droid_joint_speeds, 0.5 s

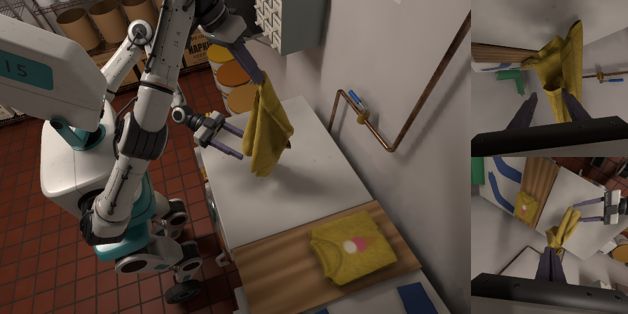R joints 141 1 -100 35 103 -112 13, 540 -127 498, 42 -18 -89, -22 93 -29, 3. L joints 120 20 -133 123 156 43 -40, 491 -102 203, 59 -79 -17, 80 59 0, 64. Torso joints 342. Base. Camera 333 -638 947, 13 57 -82, 92 -37 -11

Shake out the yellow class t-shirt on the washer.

[0.00, -0.01, 0.00, -0.03, 0.00, -0.01, -0.02, 0.98, 0.00, -0.05, 0.00, -0.07, -0.01, -0.03, 0.05, 0.77, -0.003, 0.000, 0.000, 0.000]
